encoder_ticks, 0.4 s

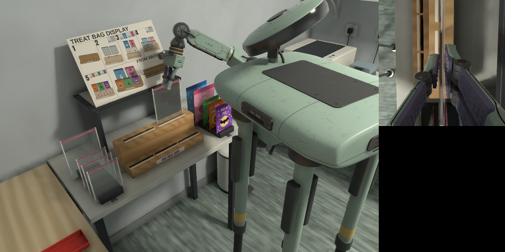R joints 41 105 -57 95 -55 101 -33, 648 156 305, -8 39 -92, 98 21 0, 7. Torso joints 610. Base. Camera -517 619 862, 77 -37 -53, -46 -88 -6
2509,3242,1398,3129,1419,3193,1675,7,610,0,0,2048

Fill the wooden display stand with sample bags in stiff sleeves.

2524,3230,1385,3151,1416,3174,1670,0,610,0,0,2048
